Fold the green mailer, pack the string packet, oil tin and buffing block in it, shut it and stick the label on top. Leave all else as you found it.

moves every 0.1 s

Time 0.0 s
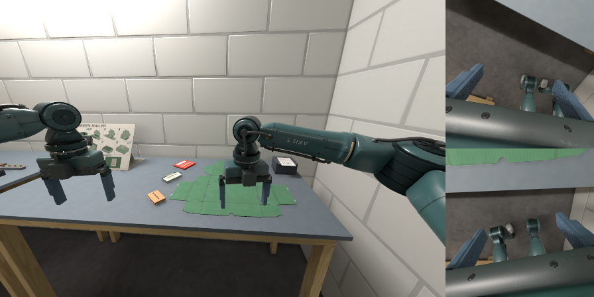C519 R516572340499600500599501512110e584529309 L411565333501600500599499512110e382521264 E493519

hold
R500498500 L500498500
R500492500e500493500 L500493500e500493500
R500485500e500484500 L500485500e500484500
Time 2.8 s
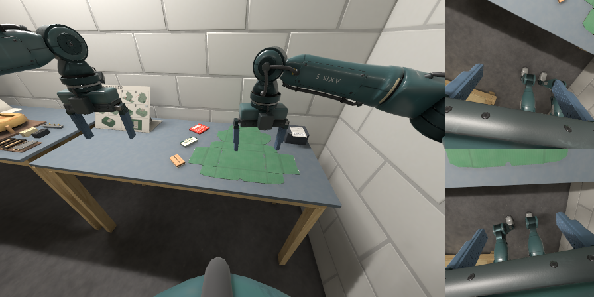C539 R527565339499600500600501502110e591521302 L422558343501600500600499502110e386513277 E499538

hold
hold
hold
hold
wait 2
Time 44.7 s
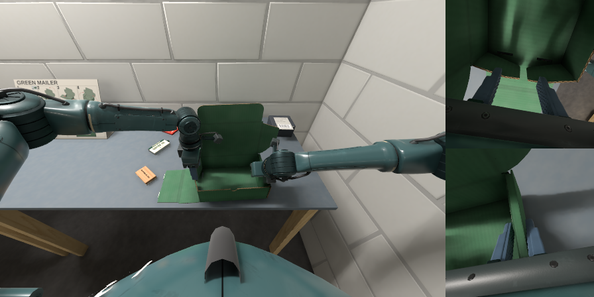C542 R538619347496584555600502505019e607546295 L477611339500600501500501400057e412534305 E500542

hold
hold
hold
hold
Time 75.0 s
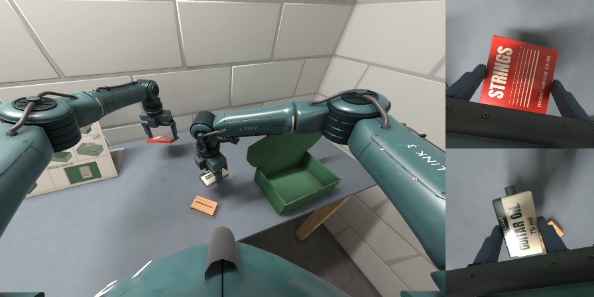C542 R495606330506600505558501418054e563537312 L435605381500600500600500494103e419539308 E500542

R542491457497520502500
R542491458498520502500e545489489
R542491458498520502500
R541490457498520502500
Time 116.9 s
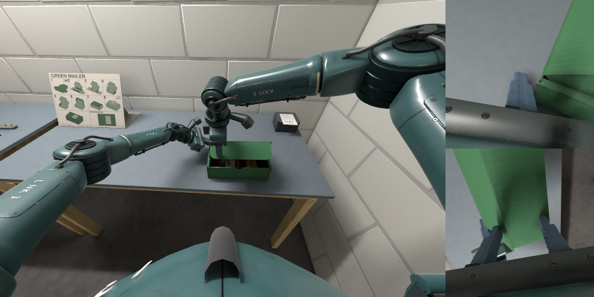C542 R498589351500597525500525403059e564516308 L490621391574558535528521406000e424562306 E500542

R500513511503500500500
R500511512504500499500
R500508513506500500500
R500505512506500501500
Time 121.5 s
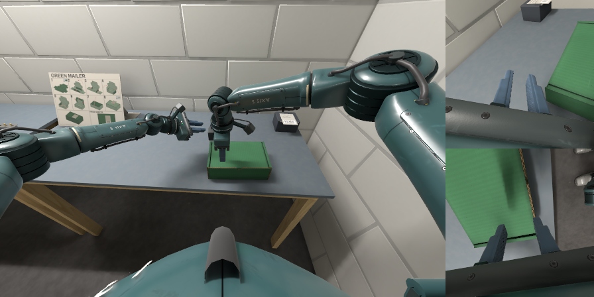C542 R500597350501600509497509400042e564522310 L479596390571543555538543418022e402551299 E500542

R532471528499503500500e514490496 L519480529521483502500
R534470528499502500500e512490496 L512483523518481505500
R534470527498502500500e507495499 L506489518514480507500e535462518
R533470527498503500500e506495498 L498494515511479511500e536469514
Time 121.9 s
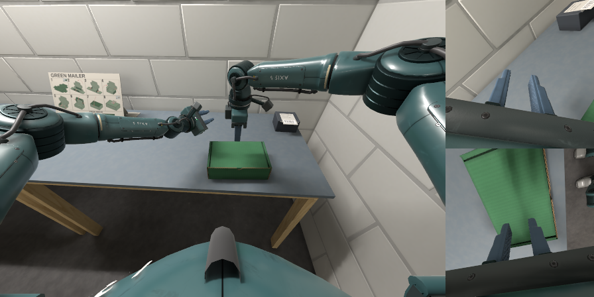C542 R516583362500600506493506400027e570519308 L486587402549525583553567449030e414540306 E500542

R533470528499503500500 L495500510508478513500e534479510
R533470528499503500500 L492504502504478516500e529489508
R533471527499503499500 L491510495500478518500e525497506
R526476522 L489513488496478520500e519503504
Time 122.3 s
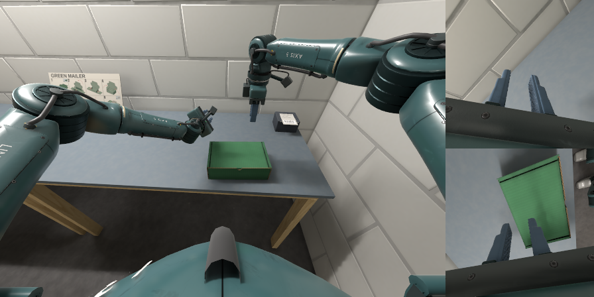C542 R530571374500600503489503401027e569518308 L484589404515526595549582470030e427534310 E500542

R518483515500501500500 L488516481492479522500e514511503
R510491508500501500500 L488517474489481524500e516509503
L488517469487483525500
L490512471488487521500
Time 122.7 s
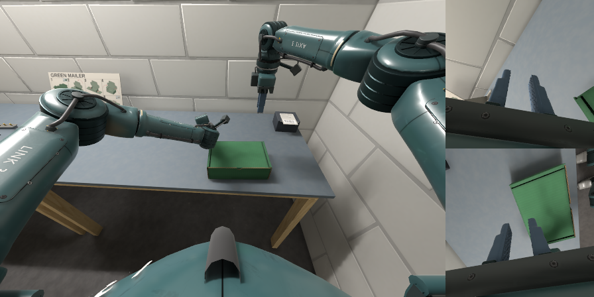C542 R535566378500600503488503401027e566518308 L480595395482537591530590470030e434537311 E500542

L493508477490490516500
L496504487494494509500
hold
L499500500
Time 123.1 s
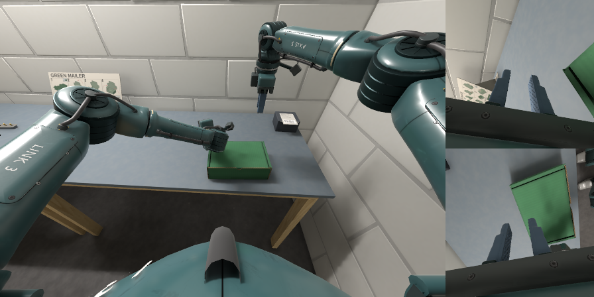C542 R535566378500600503488503401027e566518308 L477598387464542583516591461030e438536312 E500542

L500500500
B500500499
B504497492
B510492479
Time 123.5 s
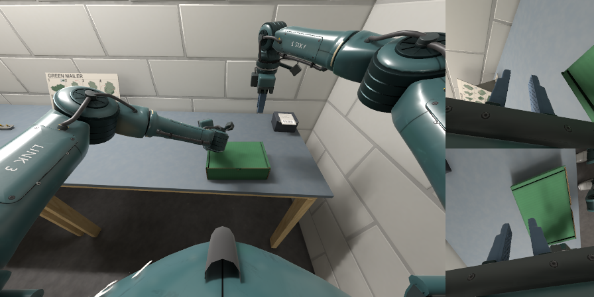C542 R535566378501600503488503401027e566518309 L477598387464542583517591461030e438536311 E500542

B517486464
B523481450
B528477439
B530474431
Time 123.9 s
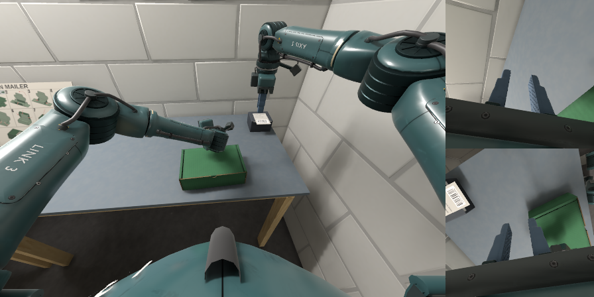C542 R535566378501600503488503401027e563518308 L477598387464542583517591461030e435536308 E500542

B532473427
B532472426
B531473430
B528476437
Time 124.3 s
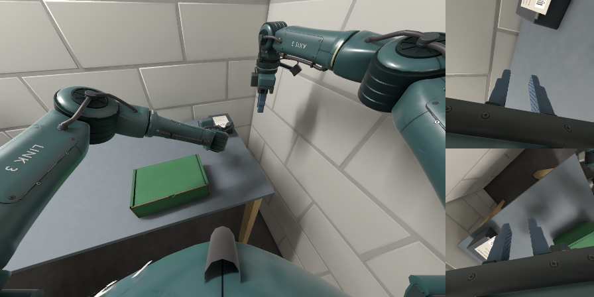C542 R535566378500600503488503401027e563517308 L477598387464542583517591461030e435536308 E500542

B524480446
B519485458
B513490472
B506496488
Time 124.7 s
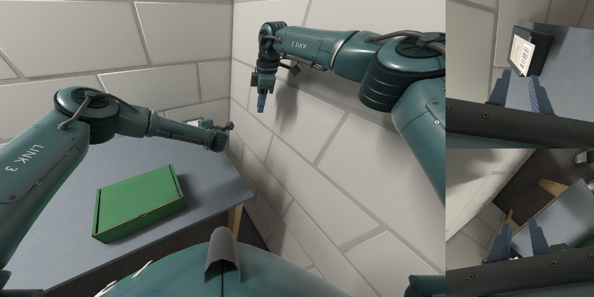C542 R535566378500600503488503401027e566518308 L477598387464542583516591461030e438536311 E500542

hold
hold
L498506504504500501500 B500500499
L497513510507500503500
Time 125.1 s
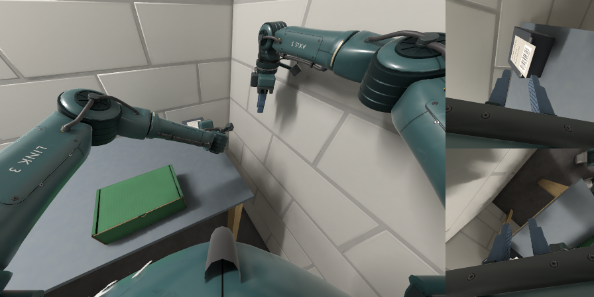C542 R535566378500600503488503401027e566518308 L477600388463539585516592465030e439537312 E500542

Re500500500 L495518514509500504500e508525500
L493518515511501504500e507532500
L492519514512501505500e504536497
L493518515510501505500e506535496
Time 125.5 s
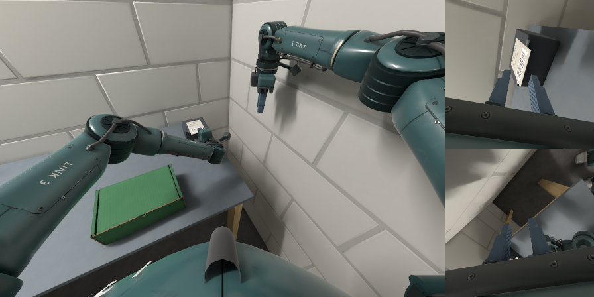C542 R535566378500600503488503401027e566518308 L473608394462523590509597479030e442550311 E500542

L493512519507500503500
L492506521
L492502518e502513498
L494502513501501500500e498510497
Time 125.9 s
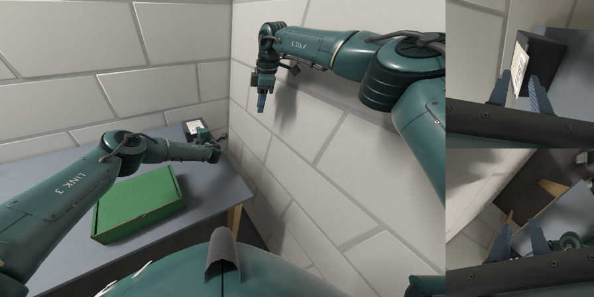C542 R535566378500600503488503401027e566517308 L470610402461518590507598484030e445558310 E500542

Le500505499
L500500502
hold
hold
L500500500500500500470
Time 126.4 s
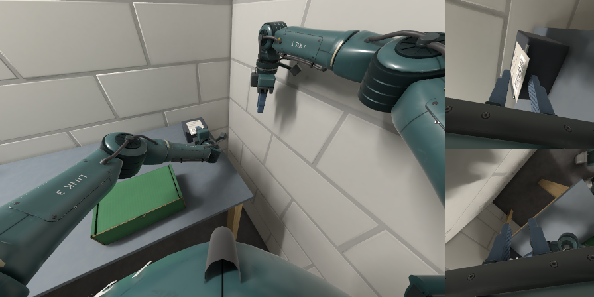C542 R535566378500600503488503401027e566518308 L470611403462517591507599484030e445560310 E500542

hold
hold
hold
hold
